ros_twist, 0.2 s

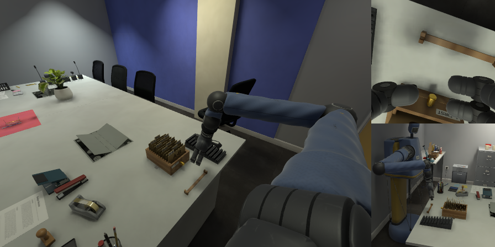R 513 -557 894, 22 2 -98, -34 94 -6, 32, tips 0 -28 159, 15 26 160, -15 27 160. Base. Head -44 31. Camera 117 -72 1489, 61 -60 -52, -70 -72 0

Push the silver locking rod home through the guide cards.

finished: true
